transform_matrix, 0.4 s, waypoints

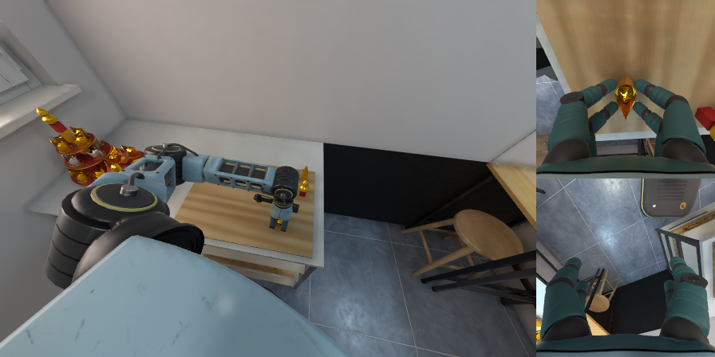R 300 -368 1061, 0 0 -100, 0 100 0, 112, tips 19 -66 131, 19 66 131, -19 66 131, -19 -66 131. L 360 168 805, 0 0 -100, 94 33 0, 22, tips 18 19 131, 19 -19 131, -19 -18 131, -19 19 131. Base. Head 36 52. Camera 113 43 1395, 50 36 -79, 59 -81 0
right matrix: -1.000 0.000 0.004 0.300 0.000 1.000 0.004 -0.368 -0.004 0.004 -1.000 1.061; gripper: 0.112; thumb: 0.019 -0.066 0.131; index: 0.019 0.066 0.131; middle: -0.019 0.066 0.131; ring: -0.019 -0.066 0.131
left matrix: -0.334 0.943 0.003 0.360 0.943 0.334 0.001 0.168 0.000 0.003 -1.000 0.805; gripper: 0.022; thumb: 0.018 0.019 0.131; index: 0.019 -0.019 0.131; middle: -0.019 -0.018 0.131; ring: -0.019 0.019 0.131
base: 0.000 0.000 0.000
head: 0.627 0.907

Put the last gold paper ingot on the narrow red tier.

right matrix: -1.000 0.000 0.005 0.300 0.000 1.000 0.003 -0.369 -0.005 0.003 -1.000 1.061
left matrix: -0.334 0.942 0.002 0.361 0.942 0.334 0.002 0.169 0.001 0.002 -1.000 0.795; gripper: 0.018; thumb: 0.018 0.018 0.131; index: 0.019 -0.017 0.131; middle: -0.019 -0.015 0.131; ring: -0.019 0.017 0.131
head: 0.626 0.908
